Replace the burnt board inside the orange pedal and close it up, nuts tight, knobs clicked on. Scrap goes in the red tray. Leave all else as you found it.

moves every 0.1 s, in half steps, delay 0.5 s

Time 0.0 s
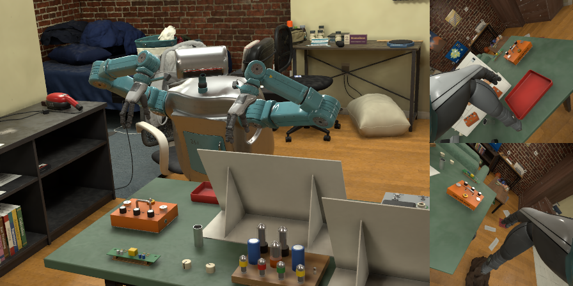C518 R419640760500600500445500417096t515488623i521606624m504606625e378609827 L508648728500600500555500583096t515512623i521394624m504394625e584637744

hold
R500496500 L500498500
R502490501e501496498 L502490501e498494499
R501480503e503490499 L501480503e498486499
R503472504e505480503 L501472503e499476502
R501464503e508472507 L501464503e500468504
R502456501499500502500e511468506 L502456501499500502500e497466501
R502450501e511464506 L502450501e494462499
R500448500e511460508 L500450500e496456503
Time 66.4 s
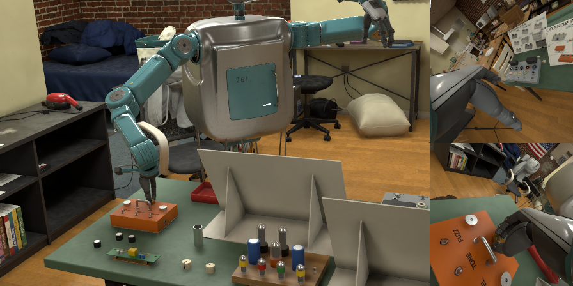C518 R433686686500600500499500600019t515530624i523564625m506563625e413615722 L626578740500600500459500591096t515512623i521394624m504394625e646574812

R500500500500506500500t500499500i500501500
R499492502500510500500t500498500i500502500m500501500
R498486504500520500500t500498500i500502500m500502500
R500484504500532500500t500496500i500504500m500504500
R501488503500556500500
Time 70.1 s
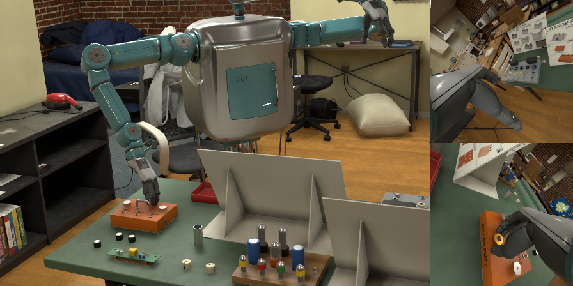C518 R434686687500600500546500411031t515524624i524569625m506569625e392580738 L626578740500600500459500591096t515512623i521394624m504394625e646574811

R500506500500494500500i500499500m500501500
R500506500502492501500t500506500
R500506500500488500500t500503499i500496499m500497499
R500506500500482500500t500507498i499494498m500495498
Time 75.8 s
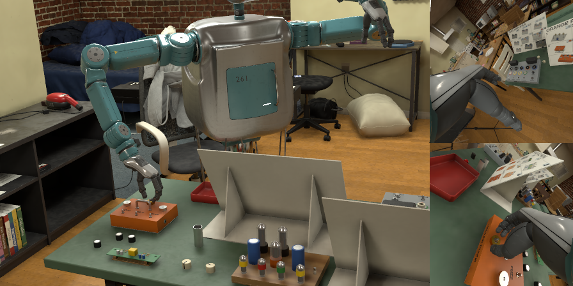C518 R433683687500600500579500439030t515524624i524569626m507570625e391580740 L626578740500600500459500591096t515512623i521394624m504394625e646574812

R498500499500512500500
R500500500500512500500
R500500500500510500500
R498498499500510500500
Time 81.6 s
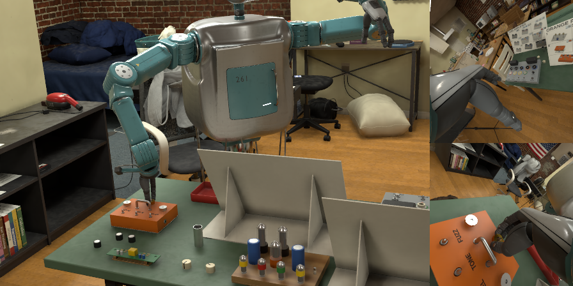C518 R433686686500600500499500600018t519530624i524562625m507564624e416592709 L626578740500600500459500591096t515512623i521394624m504394625e646574812

R500484500502522501500t500499500i500502500m500502500
R498484499502536501500t500499500i500503500m500503500
R497490501500564500500t499498500i500505500m500503500
R496498503500588500500t498497500i500505500m500503500
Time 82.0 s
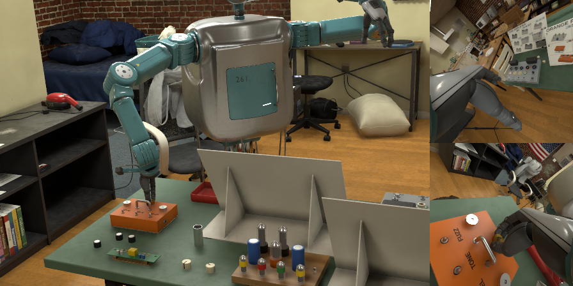C518 R433686686500600500500500600019t518529624i524562625m507564625e415592709 L626578740500600500459500591096t515512623i521394624m504394625e646574812

R496500503500600500500m500502501
R499500502500602500500t498498500
R500500500498602499500
R500500500498602499500
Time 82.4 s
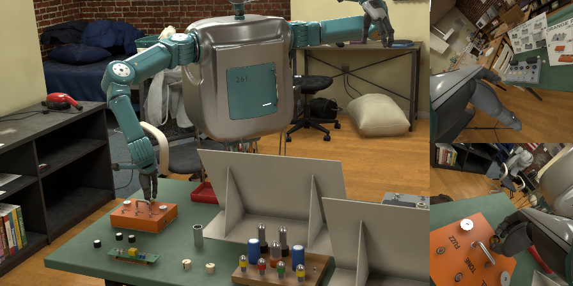C518 R434684686500600500517500599023t518528624i524564625m507566624e413591711 L626578740500600500459500591096t515512623i521394624m504394625e646574812

R499498502501602498500t499499500
R499498502499602497500
R499500502498602499500m500501500
R501500503500596500500
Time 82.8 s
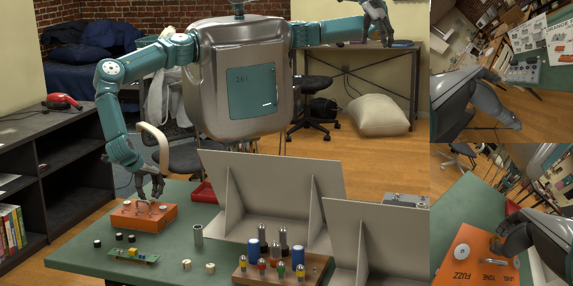C518 R433683687499600500582500557030t516525624i524569625m507569625e402589722 L626578740500600500459500591096t515512623i521394624m504394625e646574812

R501498503500566500500
R502498501498532499500
R500500500498514499500
R500500500500510500500
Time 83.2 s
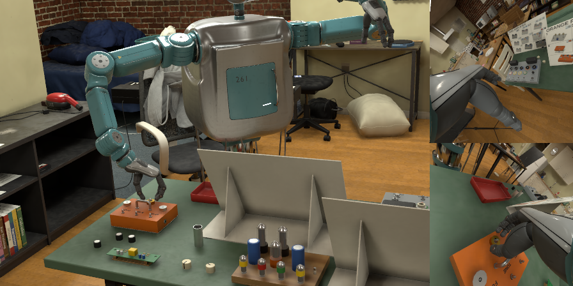C518 R433683687500600500599500485031t515524624i524569625m507569625e393583735 L626578740500600500459500591096t515512623i521394624m504394625e646574812

R502500501500512500500
R502500501500512500500
R500500500500510500500
R500500500500510500500
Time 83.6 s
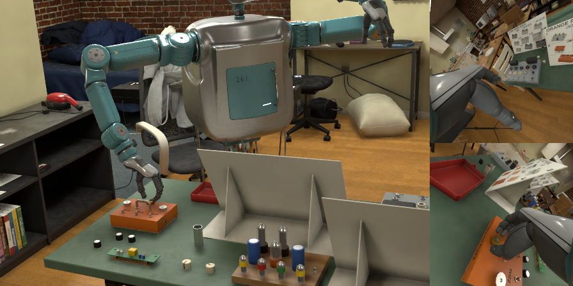C518 R433683687500600500585500447031t515524624i524569625m507570625e391581739 L626578740500600500459500591096t515512623i521394624m504394625e646574812

R500500500500512500500
R499500502500512500500e496502507 Le498500499
R500500500500512500500
R500500500500512500500
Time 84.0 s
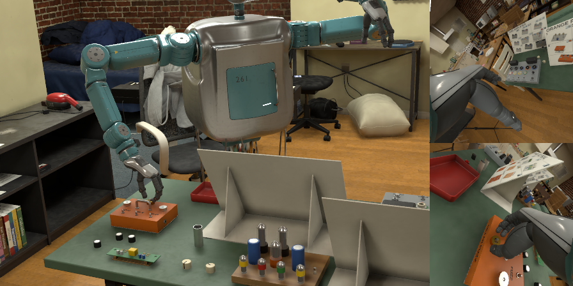C518 R433683687500600500579500439031t515524624i524569625m507570625e391580740 L626578740500600500459500591096t515512623i521394624m504394625e646574812

R500500500500512500500
R500500500500512500500
R500500500500512500500
R500500500500512500500
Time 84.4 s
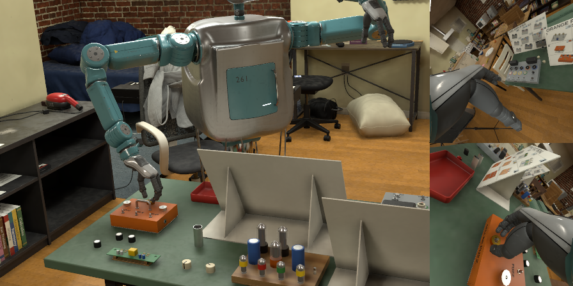C518 R433683687500600500574500433031t515524624i524569625m507570625e391580740 L626578740500600500459500591096t515512623i521394624m504394625e646574812

R503500499500512500500
R503506499500516500500
R500512500500522500500e513490473 Le500498500
R500514500500526500500e511496476
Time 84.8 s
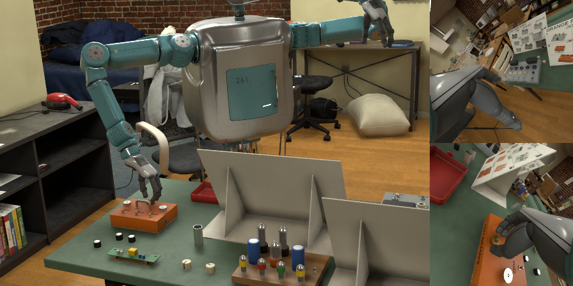C518 R433683687500600500567500426031t515524624i524569625m507570625e391578739 L626578740500600500459500591096t515512623i521394624m504394625e646574812

R501518503500524500500
R501518503500516500500
hold
R499506502
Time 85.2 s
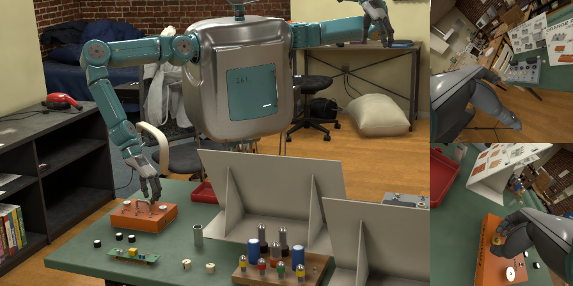C518 R434684687501600500559500419031t515524624i524569625m507570625e393576736 L626578740500600500459500591096t515512623i521394624m504394625e646574812

Rm499500500
Rt500501500
hold
hold
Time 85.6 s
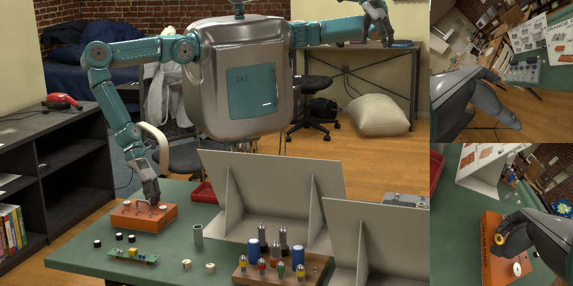C518 R434686687501600500547500412032t515523624i524569625m507570625e394577734 L626578740500600500459500591096t515512623i521394624m504394625e646574812

Re496508507 Le501500498
hold
R500506500500500500500m500499500
Re495512509
hold
Rm501500500
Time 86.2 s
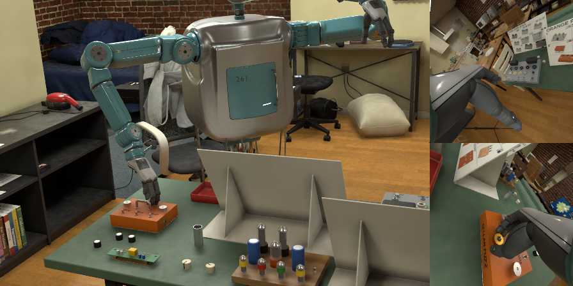C518 R434686687500600500547500412031t515524624i524569625m506570625e393578734 L626578740500600500459500591096t515512623i521394624m504394625e646574812

hold
Rt499501500
Rt499501501
Rt499503500i500498500m500498500
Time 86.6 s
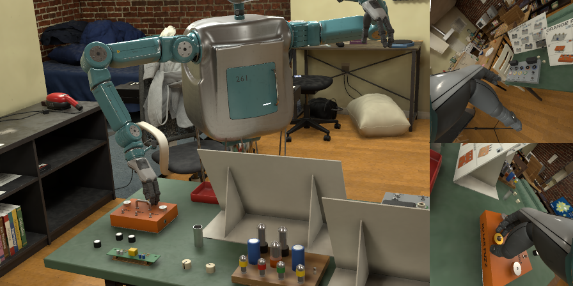C518 R433686687500600500546500411031t516524624i524569625m506570625e393579736 L626578740500600500459500591096t515512623i521394624m504394625e646574812

R500506500500498500500t500505500i500496500m500495500
Rt500506500
R500506500500496500500i500496500m499500500
Rt500506500i500496501
R500506500500494500500t500504499i499500500m500499499
R500506500500490500500t500506498i499499499m500496499
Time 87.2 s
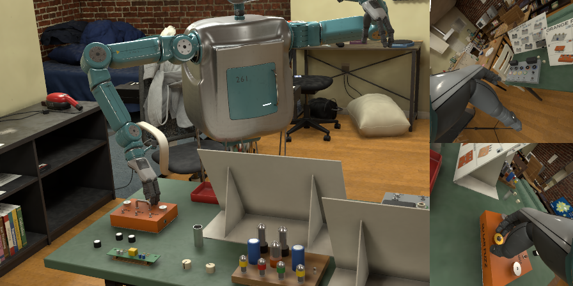C518 R434686687500600500547500412029t515524625i524568625m507569625e393579736 L626578740500600500459500591096t515512623i521394624m504394625e646574812

R500506500500482500500t500509497i499497498m500494498
R500506500498472499500t500511497i499495499m500493498
R500504500500468500500
R499506502501468503500
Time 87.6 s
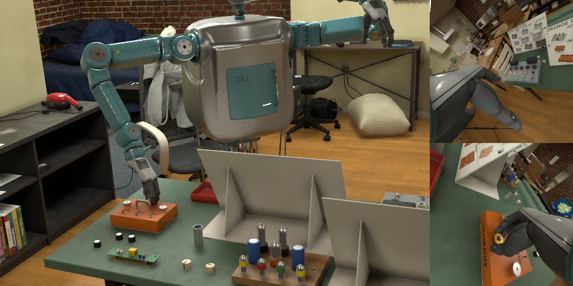C518 R433686687500600501548500412025t516527625i525565626m506568626e393578736 L626578740500600500459500591096t515512623i521394624m504394625e646574812

R499506502500466500500e496514507 Le501502498
R498506504501464498500i500497499m500496499
R499508502499438497500
R499506502498412499500
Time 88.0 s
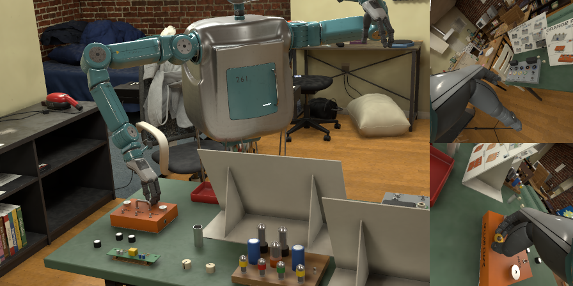C518 R434686687500600500561500421019t517531624i524564625m506565625e392580737 L626578740500600500459500591096t515512623i521394624m504394625e646574812

R500506500502400501500e522530460
R500506500502398501500t498509497e530532448
R500506500500398500500e542524436
R500506500500396500500
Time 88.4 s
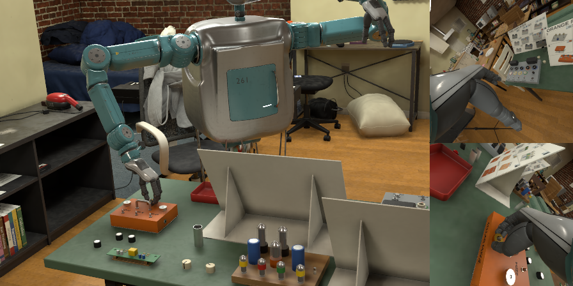C518 R434686687500600500579500439018t517531624i523564625m507565625e392582737 L626578740500600500459500591096t515512623i521394624m504394625e646574811

R501506498502396501500
R500506500502396501500
R502504501502396501500t496509498e555514446
R502504501502398501500
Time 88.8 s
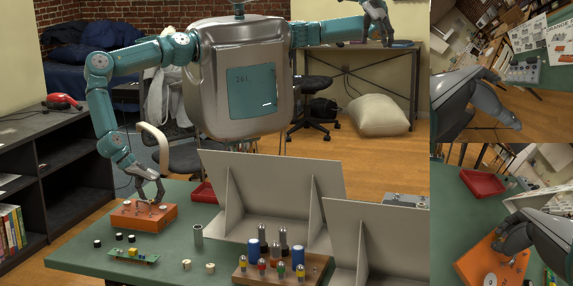C518 R433686687500600500600500496018t517531624i524563625m507565625e396586730 L626578740500600500459500591096t515512623i521394624m504394625e646573812

R502506501502398501500
R502506501500398500500e541500466
R502504501500430500500
R502504501502470501500
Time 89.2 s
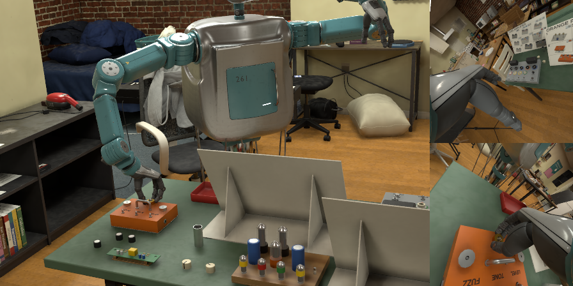C518 R433686687501600500569500572018t518531623i524563625m507564625e409592715 L626578740500600500459500591096t515512623i521394624m504394625e646574812

hold
Rt494509498
Rt495508498i500498500m500497499
Rt498503499i500499500m500499500
